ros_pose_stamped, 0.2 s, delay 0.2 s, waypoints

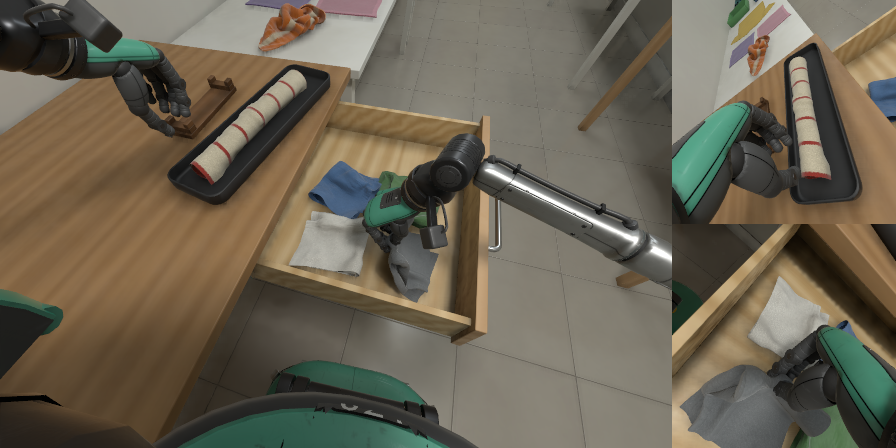R 407 -21 792, -2 -23 -97, 9 97 -23, 0, tips 13 40 124, 27 48 125, 4 53 127, -13 47 122, -27 49 110. L 436 332 1010, 8 -1 -100, -100 0 -8, 26, tips 15 -26 124, 21 -68 125, 4 -67 125, -13 -68 122, -28 -70 109. Base. Head 11 49. Camera 139 16 1258, 53 13 -84, 20 -98 -3
right_pose: {position: {x: 0.4069, y: -0.0209, z: 0.7921}, orientation: {x: -0.045, y: -0.992, z: 0.115, w: 0.005}}
right_gripper: {position: 0.0000}
right_thumb: {thumb_x: 0.0135, thumb_y: 0.0404, thumb_z: 0.1235}
right_index: {index_x: 0.0270, index_y: 0.0483, index_z: 0.1251}
right_middle: {middle_x: 0.0042, middle_y: 0.0533, middle_z: 0.1268}
right_ring: {ring_x: -0.0127, ring_y: 0.0474, ring_z: 0.1220}
right_little: {little_x: -0.0272, little_y: 0.0495, little_z: 0.1096}
left_pose: {position: {x: 0.4362, y: 0.3317, z: 1.0102}, orientation: {x: -0.705, y: 0.708, z: -0.029, w: 0.026}}
left_gripper: {position: 0.0263}
left_thumb: {thumb_x: 0.0153, thumb_y: -0.0262, thumb_z: 0.1244}
left_index: {index_x: 0.0211, index_y: -0.0677, index_z: 0.1253}
left_middle: {middle_x: 0.0043, middle_y: -0.0673, middle_z: 0.1250}
left_ring: {ring_x: -0.0128, ring_y: -0.0678, ring_z: 0.1215}
left_little: {little_x: -0.0277, little_y: -0.0698, little_z: 0.1090}
base: {forward: 0.0000, left: 0.0000, turn_left: 0.000}
head: {pan: 0.200, tilt: 0.850}

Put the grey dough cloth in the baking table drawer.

right_pose: {position: {x: 0.4066, y: -0.0177, z: 0.7871}, orientation: {x: -0.045, y: -0.992, z: 0.114, w: 0.004}}
right_thumb: {thumb_x: 0.0176, thumb_y: 0.0642, thumb_z: 0.1133}
right_index: {index_x: 0.0194, index_y: 0.0364, index_z: 0.1195}
right_middle: {middle_x: 0.0049, middle_y: 0.0419, middle_z: 0.1209}
right_ring: {ring_x: -0.0126, ring_y: 0.0473, ring_z: 0.1220}
right_little: {little_x: -0.0272, little_y: 0.0494, little_z: 0.1096}
left_pose: {position: {x: 0.4365, y: 0.3318, z: 1.0100}, orientation: {x: -0.705, y: 0.708, z: -0.029, w: 0.026}}
left_gripper: {position: 0.0268}
left_thumb: {thumb_x: 0.0154, thumb_y: -0.0256, thumb_z: 0.1247}
left_index: {index_x: 0.0209, index_y: -0.0684, index_z: 0.1253}
left_middle: {middle_x: 0.0044, middle_y: -0.0663, middle_z: 0.1254}
left_ring: {ring_x: -0.0127, ring_y: -0.0676, ring_z: 0.1221}
left_little: {little_x: -0.0275, little_y: -0.0696, little_z: 0.1089}
base: {forward: 0.0000, left: 0.0000, turn_left: -0.001}
head: {pan: 0.192, tilt: 0.851}
